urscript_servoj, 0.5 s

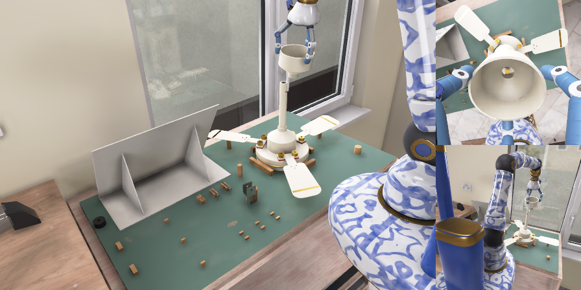R joints -6 13 -23 83 8 76 120, 525 -89 431, 17 0 -99, -72 -68 -12, 101, tips 0 -60 147, 50 27 147, -51 28 147. Torso joints 570. Base. Camera -175 692 733, 72 -47 -52, -58 -81 -8
servoj([-0.1129, 0.2296, -0.4005, 1.4436, 0.1407, 1.3277, 2.0950])
rq_move(75)
set_thumb([0.000, -0.060, 0.147])
set_index([0.050, 0.027, 0.147])
set_middle([-0.051, 0.028, 0.147])
set_torso([0.570])
set_base([0.000, 0.000, 0.0000])

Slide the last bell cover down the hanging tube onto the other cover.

servoj([-0.1448, 0.2428, -0.3784, 1.4653, 0.1391, 1.2649, 2.1088])
rq_move(101)
set_thumb([0.000, -0.049, 0.147])
set_index([0.033, 0.019, 0.146])
set_middle([-0.036, 0.019, 0.146])
